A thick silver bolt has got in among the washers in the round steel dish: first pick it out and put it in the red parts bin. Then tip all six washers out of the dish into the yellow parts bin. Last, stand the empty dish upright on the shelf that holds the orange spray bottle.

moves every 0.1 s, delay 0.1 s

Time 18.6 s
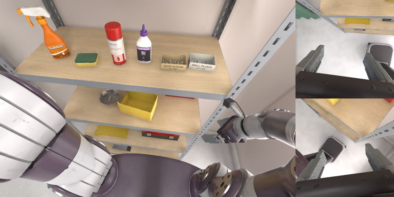C554 R564632305476592531578500562094e543532249 L403633305483592534594525478094e460532265

hold
R500501500 L500501500
R500504500e500505500 L500504500e500505500
R500509500e500510500 L500509500e501510500
R500514500e499516499 L501514500e501515499
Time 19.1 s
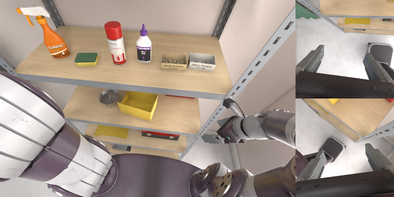C554 R564632305476592531578500562094e543532249 L403633305484592534594525478094e459531265

R501518501e500519500 L501518501e500519500
R501522501e501521501 L500522501e499521501
R500526500e503522503 L500526500e496522502
R500526500e502522503 L500526500e497522501
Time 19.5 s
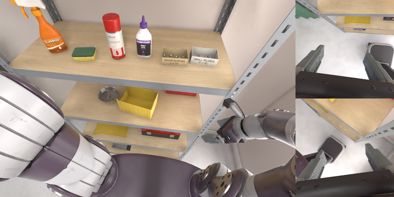C554 R564633305476592531578500562094e543531250 L403633306484592534594525478094e459531265

R500524500e501522501 L500524500e499523501
R500522500e500522500 L500521500e501522500
R500522500e500522500 L501521500e500522500
R500521500e500522500 L501522500e500521500
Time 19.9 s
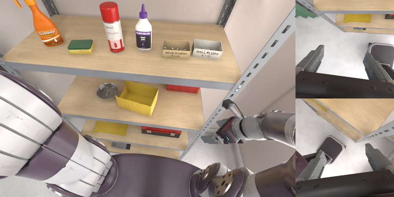C554 R564634305476592531578500562094e544531250 L403634305483592534594525478094e458531266

R500520500e499522499 L500521500e500522500
R500521500e500522500 L500521500e501522500
R501522500e501522501 L500522500e500522500
R501522500e500522500 L500521500e500522500
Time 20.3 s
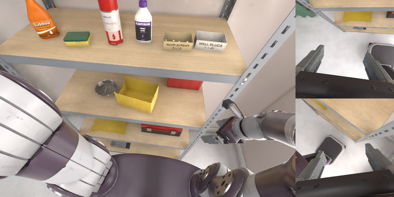C554 R564634305476592531578500563094e544531250 L404634305484592534594525478094e458531266

R500522500e500522500 L500521501e500522500
R500520500e499522499 L500520500e501522500
R500521500e499522499 L500521500e501522500
R500522500e500523500 L501522500e500522500
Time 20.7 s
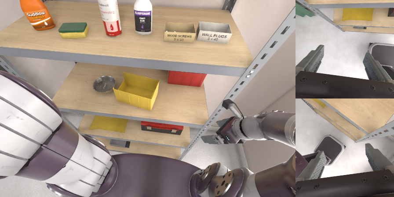C554 R564633305476592531578500562094e544531250 L403634305483592534594525478094e458531266

R500522500e500522500 L501522500e500522500
R500520501e500522500 L500521500e501522500
R500521500e500522500 L500521500e500522500
R500522500e500522500 L500522500e500522500
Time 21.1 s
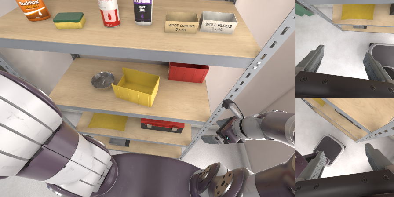C554 R563633305476592531578500562094e544531250 L403634305484592534594525478094e458531266

R501522500e500522500 L500522500e500522500
R501522500e500523500 L500521500e500522500
R500522500e500522500 L500521501e501522500
R500519500e499522498 L500520501e502522499
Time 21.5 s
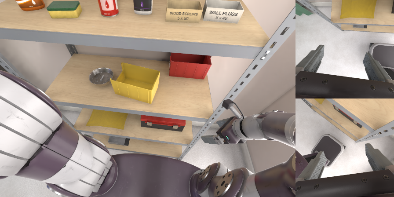C554 R564634305476592531578500563094e544531250 L403634305484592534594525478094e458531266

R500516500e496522496 L501516500e505521498
R500511501e497517496 L501511500e505516498
R500506501e499509499 L500506500e502509499
hold
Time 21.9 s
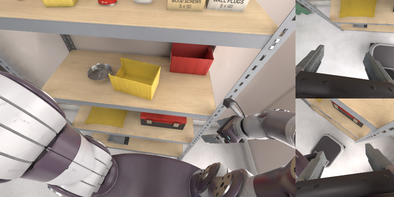C554 R563632305476592531578499562094e543532249 L404632305483592534594525478094e460532265

L500500500
hold
hold
hold
L499500500498504502500
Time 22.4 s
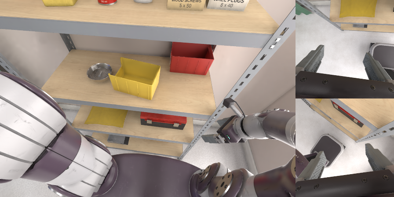C554 R564632305476592531578500562094e543532249 L403632305483592534594525478094e460532265

L495500501496511505500
L491500501493519509500
L487500502490528514500
L482499505487537518500
